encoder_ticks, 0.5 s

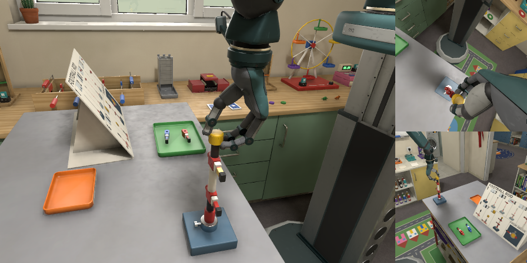R joints -14 48 95 36 -147, 593 98 1053, 57 -20 -80, -75 26 -60, 23, tips 16 27 124, 24 65 125, 6 65 125. Torso joints 866. Base. Camera 809 459 1282, -39 -79 -47, -91 42 4
1892,2599,3128,2463,372,23,16,27,124,24,65,125,6,65,125,866,0,0,2048

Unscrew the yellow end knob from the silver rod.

1903,2586,3158,2446,144,28,17,24,124,24,69,125,6,68,125,866,0,0,2048
